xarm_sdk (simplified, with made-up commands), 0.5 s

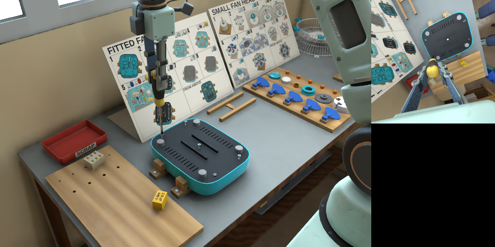R 583 -45 1031, 0 0 -100, -98 22 0, 31. Base. Camera -25 461 1469, 57 -57 -59, -71 -70 -1
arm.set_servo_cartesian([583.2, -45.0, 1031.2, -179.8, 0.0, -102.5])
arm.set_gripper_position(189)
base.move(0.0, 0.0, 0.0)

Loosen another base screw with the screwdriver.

arm.set_servo_cartesian([579.8, -46.3, 1029.4, -179.9, -0.2, -42.1])
arm.set_gripper_position(134)
base.move(-0.1, 0.1, 0.0)
